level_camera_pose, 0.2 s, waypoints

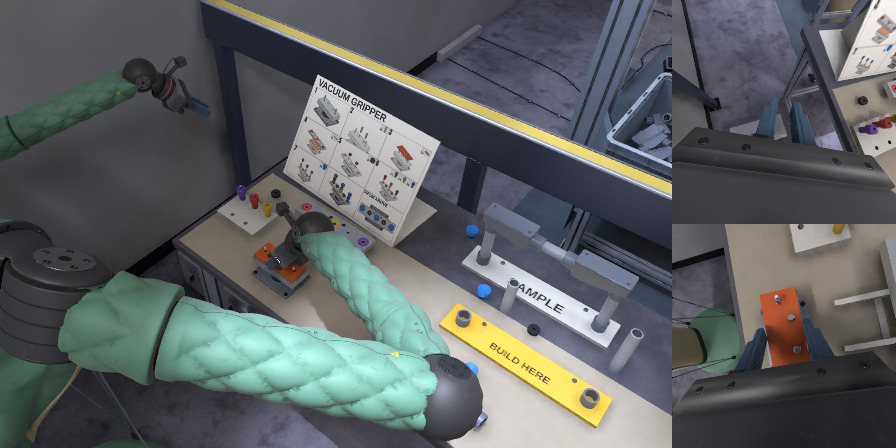R -135 1080 923, -43 82 37, 65 -1 76, 51. L -373 995 1404, 66 70 26, 37 -1 -93, 19. Camera 1153, 0 72 69, 100 0 0
R466770481457582537565499576051 L407749601566570526537499407019

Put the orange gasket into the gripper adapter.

R466771481457582537565499576041
